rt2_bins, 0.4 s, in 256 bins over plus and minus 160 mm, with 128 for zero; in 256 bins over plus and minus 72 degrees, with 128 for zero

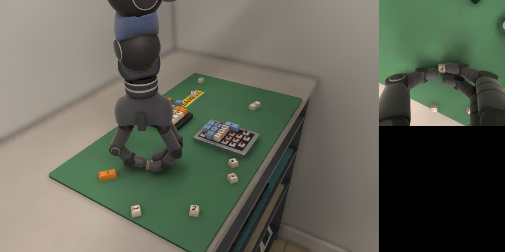R 687 81 17, 0 1 -100, -48 -88 -1, 7, tips 0 -16 159, 15 15 161, -15 11 160. Base. Camera 194 257 458, 73 -41 -55, -49 -87 -1

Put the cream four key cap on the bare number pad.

0 128 128 128 128 128 128 255 128 133 126 128 123 126 128 127 126 128 128 128
